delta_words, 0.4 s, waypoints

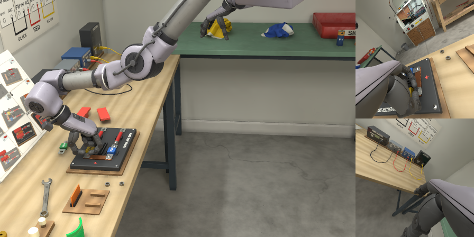R 149 521 1805, 0 100 0, -86 0 50, 96, tips 15 -12 123, 26 105 124, 5 106 125, -16 106 122, -40 102 103. L -294 672 1081, 0 100 1, -97 0 -24, 1, tips 16 -34 108, 22 -56 109, 5 -43 69, -11 -41 62, -27 -38 56. Base. Camera 704, -1 46 89, 100 3 0

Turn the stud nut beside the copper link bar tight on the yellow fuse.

R right 1 tipaway 0 L right 1 down 2 near 1 cw 7 close 1t500496499i500506498m500500500r500500500l500500501 B500500500
